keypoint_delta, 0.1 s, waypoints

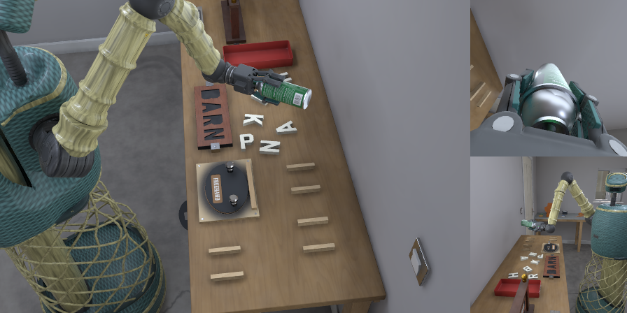R 86 1152 1237, 89 1 -46, 1 -100 0, 64. Camera 1470, -3 77 64, 100 4 0

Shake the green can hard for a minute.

R370499560499492501500512501
